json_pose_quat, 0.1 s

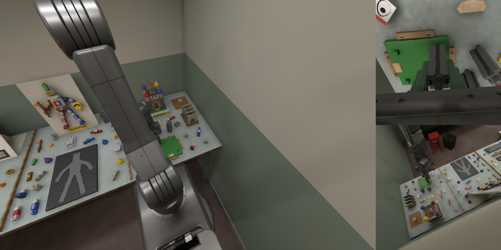R 380 -37 86, 0 -17 -99, 100 1 0, 27. Base. Camera -99 -30 744, 58 -25 -77, -39 -92 0
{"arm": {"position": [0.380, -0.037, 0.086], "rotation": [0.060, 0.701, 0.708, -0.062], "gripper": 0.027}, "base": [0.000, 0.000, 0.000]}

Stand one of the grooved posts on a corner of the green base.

{"arm": {"position": [0.380, -0.038, 0.078], "rotation": [0.060, 0.704, 0.705, -0.063], "gripper": 0.016}}
